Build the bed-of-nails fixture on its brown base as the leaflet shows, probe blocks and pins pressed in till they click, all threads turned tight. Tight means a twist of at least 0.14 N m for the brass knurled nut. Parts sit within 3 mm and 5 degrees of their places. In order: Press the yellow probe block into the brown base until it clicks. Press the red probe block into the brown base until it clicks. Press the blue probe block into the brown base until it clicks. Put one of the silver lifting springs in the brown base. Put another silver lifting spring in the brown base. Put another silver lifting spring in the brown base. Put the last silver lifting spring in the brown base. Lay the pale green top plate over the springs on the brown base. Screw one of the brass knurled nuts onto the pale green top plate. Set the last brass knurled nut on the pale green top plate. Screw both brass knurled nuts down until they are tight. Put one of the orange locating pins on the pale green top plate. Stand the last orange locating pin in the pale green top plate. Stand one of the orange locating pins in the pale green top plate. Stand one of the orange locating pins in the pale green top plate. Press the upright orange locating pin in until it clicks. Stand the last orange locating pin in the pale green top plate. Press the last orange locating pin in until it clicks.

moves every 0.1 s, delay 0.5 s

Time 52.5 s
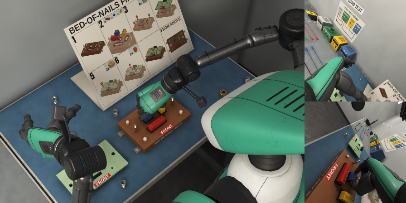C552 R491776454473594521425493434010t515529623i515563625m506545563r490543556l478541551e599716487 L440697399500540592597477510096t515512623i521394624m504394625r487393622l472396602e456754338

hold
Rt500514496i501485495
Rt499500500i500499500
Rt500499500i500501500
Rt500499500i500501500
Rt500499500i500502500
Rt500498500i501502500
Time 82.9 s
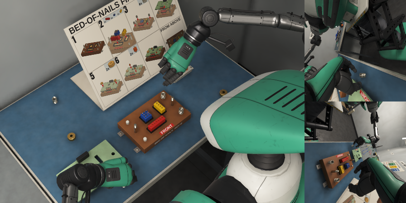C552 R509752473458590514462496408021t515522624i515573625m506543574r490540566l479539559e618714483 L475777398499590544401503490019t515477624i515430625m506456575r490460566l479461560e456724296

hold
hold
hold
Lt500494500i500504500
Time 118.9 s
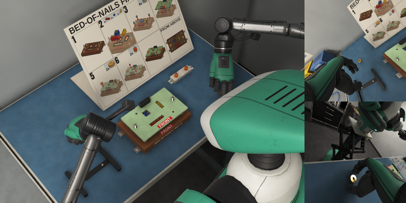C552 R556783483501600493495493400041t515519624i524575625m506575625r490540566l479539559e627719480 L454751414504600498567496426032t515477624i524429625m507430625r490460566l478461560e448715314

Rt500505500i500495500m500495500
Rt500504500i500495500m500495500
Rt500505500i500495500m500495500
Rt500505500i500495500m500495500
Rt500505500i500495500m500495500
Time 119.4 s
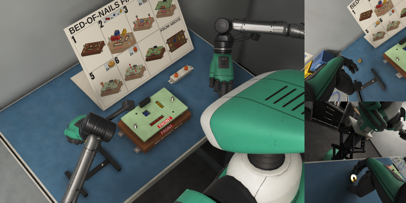C552 R556783483501600493495493400034t515521624i524570625m506571625r490540566l479539559e627719480 L454751414504600498567496426032t515477624i524429625m507430625r490460566l478461560e448715314

Rt500505500i500495500m500494500
Rt500502500i500499500m500499500
R500501500t500509498i499497499m500497498
Rt501515496i499495498m500495497r500500497l500500497
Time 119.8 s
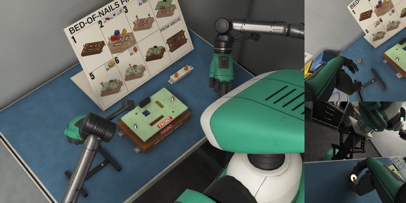C552 R556783483501600493495493400024t515525625i524564625m506565626r490540566l479539559e627719480 L454751414504600498567496426032t515477624i524429625m507430625r490460566l478461560e448715314

Rt501519494i499492497m499492496
Rr500500497
Rt501518495i499491498m499491497r500500497l501501498
Rl501501498
Rt501516496i499493498r500500497l501501498
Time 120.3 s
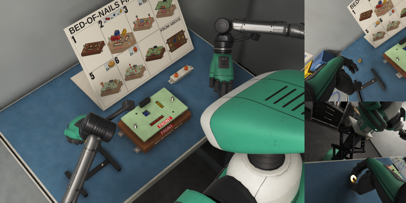C552 R556783483501600493495493400020t515527625i523562626m506562625r490540566l479539559e627719480 L454751414504600498567496426032t515477624i524429625m507430625r490460566l478461560e448715314

R500498500t501518495i498493497m500491496r500501497l500500498
R499488499l500500498
R494476498t501515496i499494498m500492497r500501498l500500498
R481471493500499500500t500513497i499495499m501493498r500501498l500501498
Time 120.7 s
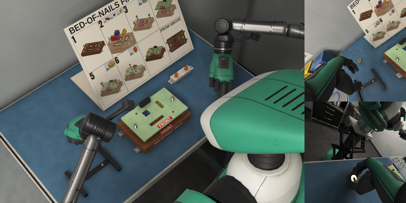C552 R556783483501600493495493400018t516528624i524560625m506562625r490540561l479540555e627719480 L454751414504600498567496426032t515477624i524429625m507430625r490460566l478461560e448715314

R468472487500498500500
R458476484500497500500t500515496i499494498m500492497r500501499
R454480483t501516495i499493497m499491496
R453482482500498500500t501518494i498492497m499490495r499501499e459492510
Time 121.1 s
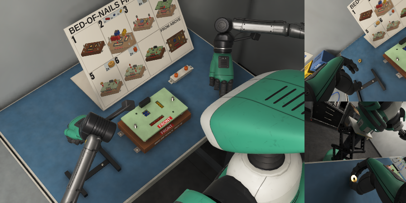C552 R555780483501600493495493400018t516528624i524560625m505562625r490541558l479541553e627719480 L454751414504600498567495426032t515477624i524429625m507430625r490460566l478461560e448715314

R453483481500497500500r499501499e456490508
R453482481500497501500t501515496i499494498m500492497e455491505 Le500497499
R456485483500498501500t501514496i499495498m500493497e458493502
R465494487t501515496i499494498m500492497
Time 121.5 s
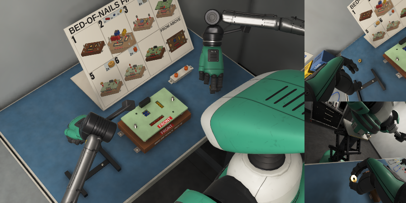C552 R541769478501600493498493400018t515528625i524560625m506562626r490542557l478541551e614717484 L454751414504600498567496426032t515477624i524429625m507430625r490460566l478461560e448715314

R477506491500499500500t501517495i499493498m500491496
R489510495t501518495i499492498m500490496
R497509499t501513497i499495499m500493497
R500505501500500501500
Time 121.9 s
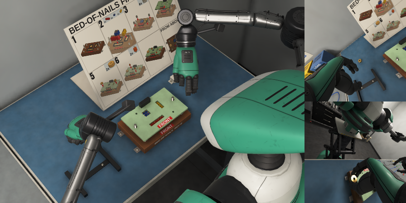C552 R521762470502600493502493400018t515528624i524560625m506562625r490542556l478542551e595713487 L454751414504600498567496426032t515477624i524429625m507430625r490460566l478461560e448714314

R501502500
hold
hold
hold
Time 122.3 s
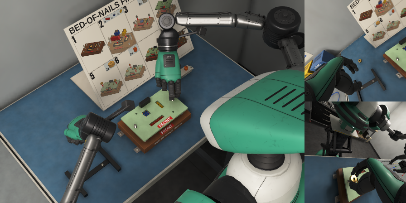C552 R512763467502600493503493400018t515528624i524560625m506562625r490542556l478542551e588714487 L454751414504600498567495426032t515477624i524429625m507430625r490460566l478461560e448714314

hold
hold
R501501500
R501503500
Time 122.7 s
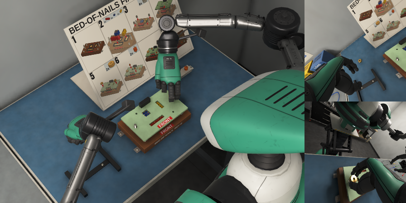C552 R512765467502600493503493400018t515528625i524560626m507562625r490542556l478542551e589714487 L454751414504600498567496426032t515477624i524429625m507430625r490460566l478461560e448714314

R501504500
R500504500
R500504500
R500504500
R500503500501500500500
R500503500501501500500
R501501500500508500500
